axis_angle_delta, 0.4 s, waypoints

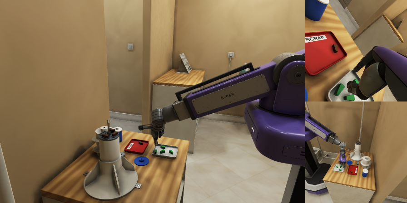R 545 -168 60, -7 -10 -99, 38 -92 6, 11, tips 15 26 122, 15 68 123, 6 36 87, -9 31 78, -18 32 70. Camera 303 723 584, 27 -91 -30, -96 -29 2

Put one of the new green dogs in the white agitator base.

position: -0.3 0.1 -2.8; rotation: 0.17 0.00 -0.99 2.6; thumb: 0.0 0.0 0.0; index: 0.0 0.0 0.0; middle: 0.0 -0.1 -0.1; ring: 0.0 0.0 0.0; little: 0.0 0.0 0.0
